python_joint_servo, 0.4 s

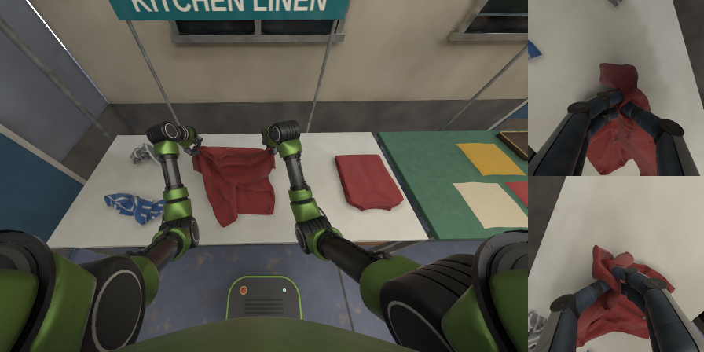R joints -17 27 100 10 -76 156, 672 -32 1034, 26 -3 -96, -75 -64 -19, 0, tips 0 -12 143, 12 3 146, -12 3 145. L joints 14 26 98 27 -81 137, 682 325 1015, 24 7 -97, 83 -53 17, 0, tips 0 14 143, 12 2 145, -12 2 144. Torso joints 637. Base. Head 0 55. Camera 107 1 1632, 57 0 -82, 0 -100 0
right.servo_j([-0.302, 0.468, 1.748, 0.176, -1.323, 2.720])
right.gripper.move(0.000)
right.move_thumb(0.000, -0.012, 0.143)
right.move_index(0.012, 0.003, 0.146)
right.move_middle(-0.012, 0.003, 0.145)
left.servo_j([0.250, 0.454, 1.717, 0.478, -1.412, 2.383])
left.gripper.move(0.000)
left.move_thumb(0.000, 0.014, 0.143)
left.move_index(0.012, 0.002, 0.145)
left.move_middle(-0.012, 0.002, 0.144)
torso.move(0.637)
base.move(0.000, 0.000, 0.000)
head.move(0.000, 0.960)

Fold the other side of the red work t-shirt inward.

right.servo_j([-0.271, 0.457, 1.616, 0.187, -1.200, 2.696])
right.move_thumb(0.000, 0.015, 0.127)
right.move_index(0.012, -0.022, 0.131)
right.move_middle(-0.012, -0.017, 0.133)
left.servo_j([0.194, 0.460, 1.515, 0.426, -1.224, 2.374])
left.move_thumb(0.000, -0.013, 0.128)
left.move_index(0.012, 0.023, 0.131)
left.move_middle(-0.012, 0.022, 0.132)
head.move(-0.001, 0.957)
